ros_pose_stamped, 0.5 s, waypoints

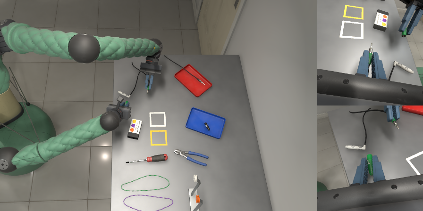R 627 549 75, -41 70 -59, 78 60 17, 12. L 614 704 84, 56 -58 -59, -72 -69 0, 8. Camera 1290 105 1505, -34 35 -87, 62 78 7
right_pose: {position: {x: 0.6271, y: 0.5489, z: 0.0755}, orientation: {x: -0.360, y: -0.816, z: -0.265, w: 0.366}}
right_gripper: {position: 0.0122}
left_pose: {position: {x: 0.6139, y: 0.7036, z: 0.0841}, orientation: {x: 0.821, y: -0.349, z: 0.416, w: 0.176}}
left_gripper: {position: 0.0085}

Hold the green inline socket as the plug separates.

right_pose: {position: {x: 0.6287, y: 0.5433, z: 0.0501}, orientation: {x: -0.397, y: -0.804, z: -0.216, w: 0.387}}
right_gripper: {position: 0.0002}
left_pose: {position: {x: 0.6661, y: 0.8252, z: 0.0828}, orientation: {x: 0.848, y: -0.262, z: 0.441, w: 0.134}}
left_gripper: {position: 0.0000}
